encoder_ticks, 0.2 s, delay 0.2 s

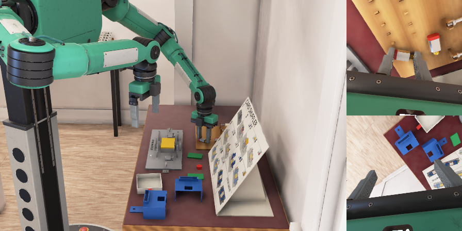R joints 87 36 -97 116 -96 83 -99, 489 -107 352, 0 0 -100, 0 100 0, 110. L joints 21 56 -55 89 54 -63 -69, 459 425 25, 0 0 -100, 99 -15 0, 36. Torso joints 869. Base. Camera 1129 -1153 902, -42 81 -41, 89 46 0
3037,2454,943,3365,953,2994,918,110,2283,2685,1417,3061,2667,1329,1266,36,869,0,0,2048

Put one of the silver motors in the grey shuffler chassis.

3037,2454,943,3367,952,2994,919,110,2244,2756,1443,3180,2665,1305,1403,0,869,0,0,2048
